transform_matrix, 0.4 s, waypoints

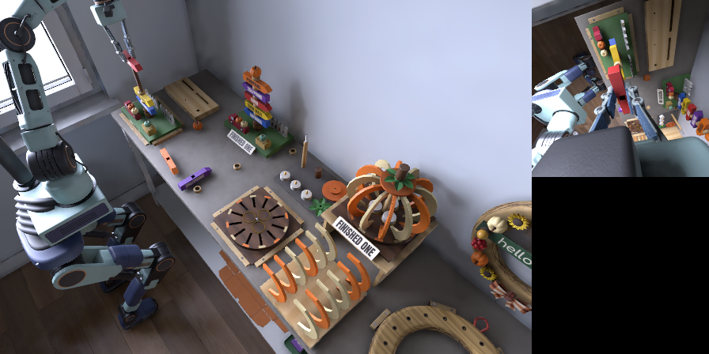R 433 277 316, 0 -26 -96, 100 0 0, 21. Base. Camera 95 -972 1053, 39 49 -78, 77 -63 -1
matrix: -0.004 1.000 -0.003 0.433 0.965 0.003 -0.263 0.277 -0.263 -0.004 -0.965 0.316; gripper: 0.021
base: 0.000 0.000 0.000

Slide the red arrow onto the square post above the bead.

matrix: -0.004 1.000 -0.003 0.433 0.965 0.003 -0.264 0.277 -0.264 -0.004 -0.965 0.255; gripper: 0.012
